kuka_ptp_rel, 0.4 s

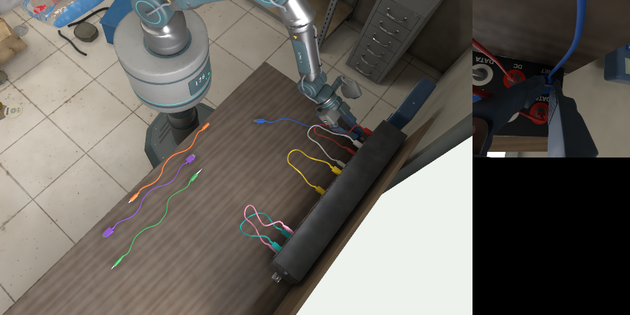R joints -8 56 102 16 -39 2, 778 60 56, 86 -5 -50, 13 98 13, 13. Torso joints 258. Base. Camera 658 -609 1067, -18 34 -92, 87 50 1

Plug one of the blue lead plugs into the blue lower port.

PTP_REL {A1 0.74, A2 0.23, A3 -1.80, A4 -1.52, A5 2.33, A6 0.90}
GRIP(0.0)
